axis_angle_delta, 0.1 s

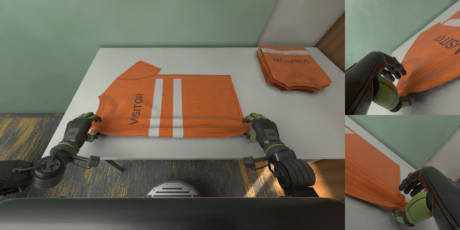R 357 -299 831, 54 0 -84, 84 0 54, 40, tips 15 19 124, 21 74 126, 4 75 125, -12 75 122, -27 77 109. L 360 304 832, 54 -1 -84, -84 0 -54, 41, tips 15 -19 124, 21 -75 125, 4 -75 125, -12 -75 122, -27 -77 109. Base. Head 0 56. Camera 90 1 1318, 56 0 -83, 0 -100 0

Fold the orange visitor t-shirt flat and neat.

right position: -0.2 -0.1 0.0; rotation: -0.07 0.66 -0.74 0.3; gripper: 4.4; thumb: 0.0 -0.4 0.0; index: 0.0 0.4 0.0; middle: 0.0 0.4 0.0; ring: 0.0 0.4 0.0; little: 0.0 0.4 0.0
left position: -0.1 0.1 0.0; rotation: 0.73 0.69 0.00 0.3; gripper: 4.5; thumb: 0.0 0.3 0.0; index: 0.0 -0.3 0.0; middle: 0.0 -0.4 0.0; ring: 0.0 -0.4 0.0; little: 0.0 -0.3 0.0
base: 0.0 0.0 0.0
